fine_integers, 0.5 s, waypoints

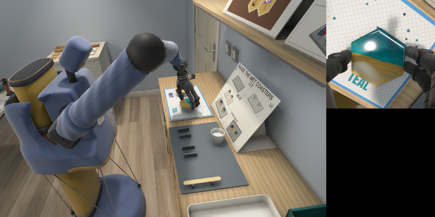R 642 118 60, 16 13 -98, 60 -80 -1, 91, tips 0 -62 176, 15 52 178, -15 52 178. Base. Camera 574 -976 746, -7 83 -55, 100 2 -8
64215,11770,5990,-28959,-9626,-2979,9141,0,-6168,17642,1517,5217,17802,-1517,5229,17784,0,0,0

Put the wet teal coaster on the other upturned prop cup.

64270,11860,5988,-28959,-9627,-2974,15191,0,-9044,17715,1517,8957,17834,-1517,8712,17924,-1,-5,1
